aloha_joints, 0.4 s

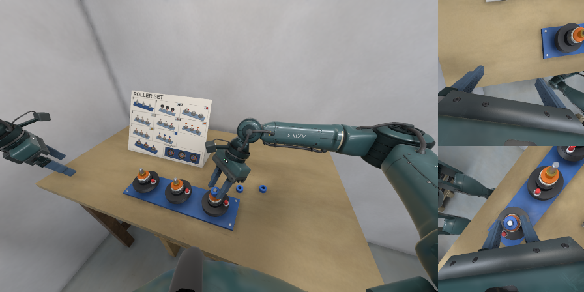R joints 83 41 -89 108 -73 68 -50, 387 -48 107, -20 47 -86, 92 39 -1, 40. L joints 109 66 -114 74 -67 71 -44, 537 438 147, 23 -25 -94, -74 -68 0, 110. Torso joints 329. Base. Camera 115 -14 490, 78 -12 -61, -16 -99 0
[1.894, 1.148, -1.985, 1.296, -1.177, 1.235, -0.762, 1.00, 1.457, 0.708, -1.555, 1.890, -1.266, 1.180, -0.869, 0.36, 0.329, 0.000, 0.000, 0.000]

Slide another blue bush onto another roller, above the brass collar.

[1.894, 1.148, -1.985, 1.296, -1.177, 1.235, -0.762, 1.00, 1.471, 0.715, -1.543, 1.895, -1.251, 1.196, -0.865, 0.36, 0.329, 0.000, 0.000, 0.000]
